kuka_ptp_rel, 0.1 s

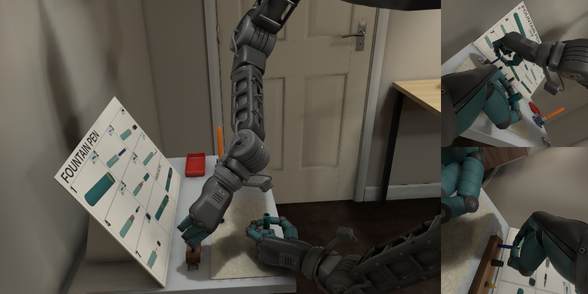R joints 33 22 -99 89 -28 -45 33, 388 33 51, 62 -17 -76, 26 96 0, 0, tips 17 35 106, 19 53 108, 6 43 69, -10 40 61. L joints -19 13 -40 60 -3 53 89, 221 -11 51, 16 -99 1, -99 -16 1, 3, tips 18 -33 107, 18 -58 107, 6 -45 63, -10 -43 56. Torso joints 574. Base. Camera 309 643 559, 0 -90 -44, -100 3 -6

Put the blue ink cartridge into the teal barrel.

R: SET_middle({middle_x 0.0, middle_y 0.0, middle_z -1.0})
R: SET_ring({ring_x 0.0, ring_y 1.0, ring_z -1.0})
L: GRIP(0.0)
